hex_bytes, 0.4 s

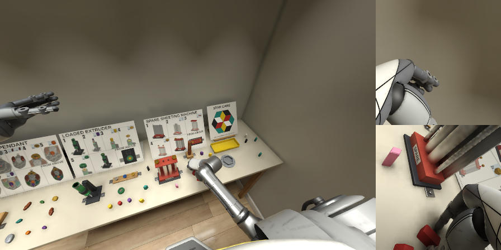R 45 783 413, 10 98 19, -89 0 46, 15, tips 15 29 134, 16 74 136, 7 46 79, -11 44 71. L -439 214 348, 72 1 69, 69 -12 -72, 104, tips 9 10 133, 25 -112 135, 7 -113 135, -11 -113 131. Base. Camera 800, 0 67 74, 100 0 0

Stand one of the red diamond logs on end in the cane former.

7EF7FF8077F49F9804DEC8008008008017EA802800800800800800800800800800800800800000800800800800800800800800800800800800800800800
